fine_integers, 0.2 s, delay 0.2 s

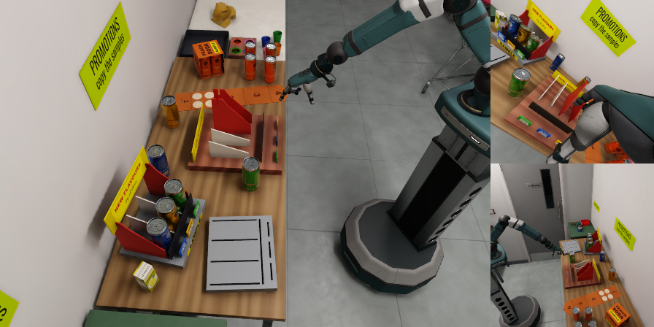R 588 -332 1206, 0 1 -100, 83 -56 0, 72, tips 15 -12 123, 15 105 124, 6 43 74. Base. Camera 1176 528 2110, -25 -57 -78, -91 41 -1
58785,-33248,120551,-27727,-14709,-92,7157,1513,-1229,12299,1516,10540,12369,625,4316,7436,0,0,0

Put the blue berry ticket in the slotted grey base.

59763,-34792,117232,-27780,-14888,-64,4643,1524,390,12468,1513,8422,12568,623,4314,7424,-7,0,3
